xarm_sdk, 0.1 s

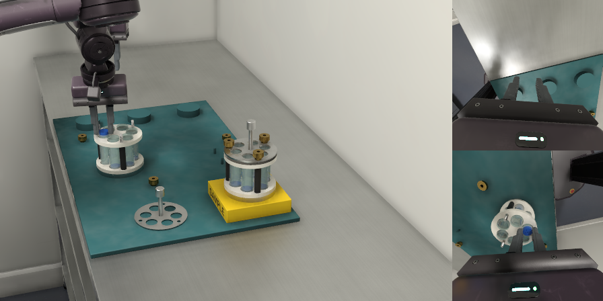R 375 -6 112, 4 20 -98, -98 19 0, 19. L 448 335 131, 0 0 -100, 94 -34 0, 35. Base. Camera 173 -1420 748, 29 85 -44, 95 -32 0
right.set_servo_cartesian([374.7, -6.1, 111.7, -179.9, 12.0, -100.7])
right.set_gripper_position(147)
left.set_servo_cartesian([448.4, 335.0, 130.5, 180.0, 0.1, 69.9])
left.set_gripper_position(271)
base.move(0.0, 0.0, 0.0)

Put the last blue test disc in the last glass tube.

right.set_servo_cartesian([374.7, -6.0, 111.8, -179.8, 12.1, -100.7])
right.set_gripper_position(263)
base.move(0.0, 0.1, 0.0)
